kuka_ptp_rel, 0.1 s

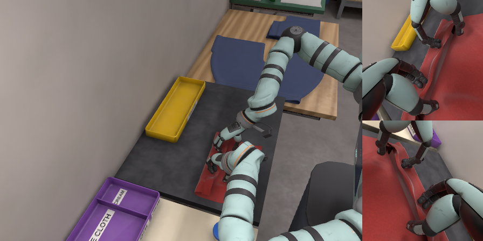R joints 103 52 -92 120 -144 65 -123, 480 -27 894, 0 0 -100, 85 52 0, 34, tips 13 16 104, 18 63 105, 4 62 105. L joints 80 60 -68 127 75 -80 85, 473 84 895, 0 0 -100, -88 48 0, 34, tips 13 -16 105, 17 -62 105, 4 -63 106. Torso joints 186. Base. Camera 340 679 1695, 29 -67 -68, -92 -39 -2

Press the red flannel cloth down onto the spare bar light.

R: PTP_REL {A1 0.05, A2 0.10, A3 -0.04, A4 1.03, A5 -0.69, A6 0.65, A7 0.70}
R: GRIP(34.1)
L: PTP_REL {A1 0.00, A2 0.08, A3 -0.12, A4 1.01, A5 -0.12, A6 -0.63, A7 1.09}
L: GRIP(33.7)
